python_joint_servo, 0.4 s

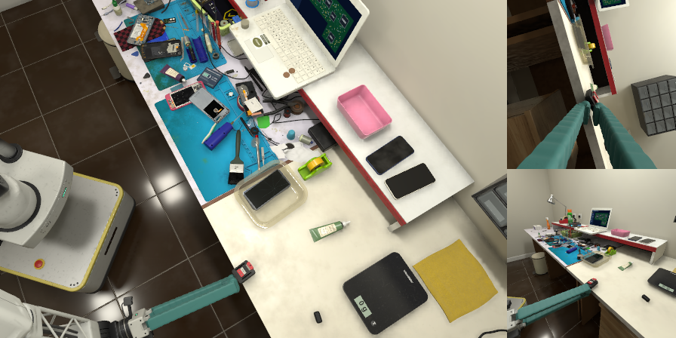R joints 28 42 125 -68 -82 -56, 975 -66 8, 79 62 -5, 27 -26 93, 6. Torso joints 164. Camera 1048 -115 1179, -8 35 -93, 96 27 1
arm.servo_j([0.493, 0.736, 2.177, -1.178, -1.430, -0.977])
arm.gripper.move(0.006)
torso.move(0.164)

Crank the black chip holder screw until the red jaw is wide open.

arm.servo_j([0.494, 0.779, 2.177, -1.158, -1.525, -1.629])
arm.gripper.move(0.000)
